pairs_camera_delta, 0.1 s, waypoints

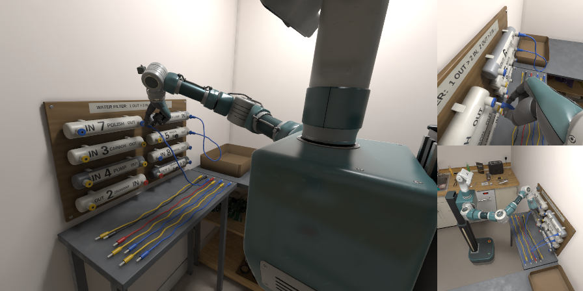R -281 -87 806, -60 74 31, 51 5 86, 2, tips 15 35 124, 16 58 125, 7 45 63, -10 43 56, -22 41 51. Base. Camera 505, 5 -96 -27

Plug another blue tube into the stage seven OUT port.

position x=-2 y=-1 z=+1 rotation rx=+0.0 ry=-0.1 rz=-0.1 grip=-2 thumb thumb_x=+2 thumb_y=+11 thumb_z=-3 index index_x=+2 index_y=-12 index_z=-4 middle middle_x=+0 middle_y=+0 middle_z=+1 ring ring_x=+0 ring_y=-1 ring_z=+1 little little_x=+1 little_y=+0 little_z=+0 | base forward=+0 left=-1 turn_left=+0.0
